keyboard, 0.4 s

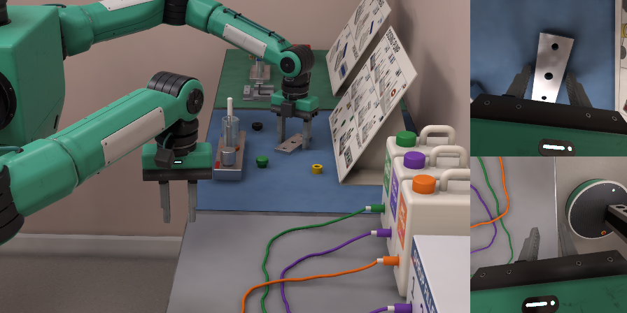R -96 604 1149, 0 100 1, -100 0 -5, 31. L 144 746 1815, 0 100 0, 85 0 -53, 57. Base. Camera 760, 0 40 92, 100 0 0

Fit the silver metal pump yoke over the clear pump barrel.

L> f1 x26
